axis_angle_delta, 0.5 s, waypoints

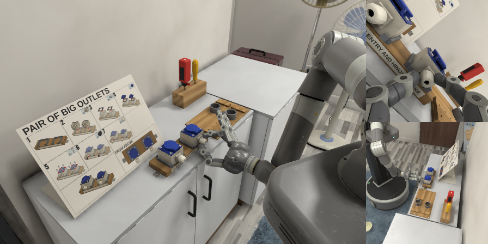R 575 73 53, 87 50 0, 30 -53 79, 22, tips 0 -24 177, 30 124 158, 0 21 179, -30 121 160. Base. Camera -88 411 674, 76 -29 -58, -36 -93 -1

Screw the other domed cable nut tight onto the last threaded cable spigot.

position: 0.0 -0.1 -0.2; rotation: 0.89 0.45 -0.09 49.1; gripper: 0.5; thumb: 0.0 0.6 -0.2; index: 0.0 -0.4 0.3; middle: 0.0 -0.9 -0.3; ring: 0.0 0.0 0.1
base: 0.0 0.0 0.0
